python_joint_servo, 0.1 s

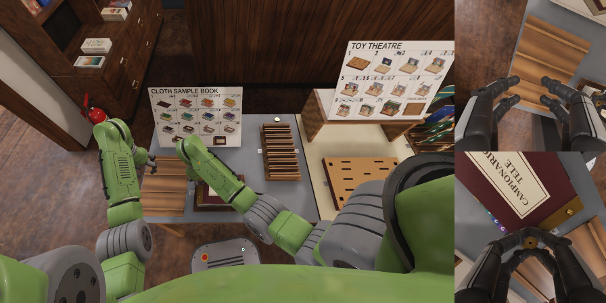R joints -36 -5 43 58 140 119 42, 426 50 875, 0 0 -100, -68 73 0, 0, tips 19 -4 146, 18 3 146, -18 5 146, -18 -2 145. L joints 9 -21 68 56 133 129 -137, 473 262 948, 1 0 -100, 15 -99 0, 34, tips 18 25 147, 18 -25 147, -18 -25 147, -18 25 146. Torso joints 821. Base. Head -10 60. Camera 99 -10 1651, 49 -9 -87, -17 -98 0
right.servo_j([-0.623, -0.091, 0.754, 1.019, 2.437, 2.072, 0.738])
right.gripper.move(0.000)
right.move_thumb(0.019, -0.004, 0.146)
right.move_index(0.018, 0.003, 0.146)
right.move_middle(-0.018, 0.005, 0.146)
right.move_ring(-0.018, -0.002, 0.145)
left.servo_j([0.161, -0.361, 1.190, 0.979, 2.326, 2.257, -2.398])
left.gripper.move(0.034)
left.move_thumb(0.018, 0.025, 0.147)
left.move_index(0.018, -0.025, 0.147)
left.move_middle(-0.018, -0.025, 0.147)
left.move_ring(-0.018, 0.025, 0.146)
torso.move(0.821)
base.move(0.000, 0.000, 0.000)
head.move(-0.175, 1.046)

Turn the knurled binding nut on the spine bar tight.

right.servo_j([-0.622, -0.061, 0.687, 1.073, 2.420, 2.103, 1.259])
right.move_thumb(0.019, 0.009, 0.139)
right.move_index(0.018, -0.016, 0.135)
right.move_middle(-0.018, -0.014, 0.136)
right.move_ring(-0.018, 0.014, 0.137)
left.move_ring(-0.018, 0.025, 0.147)
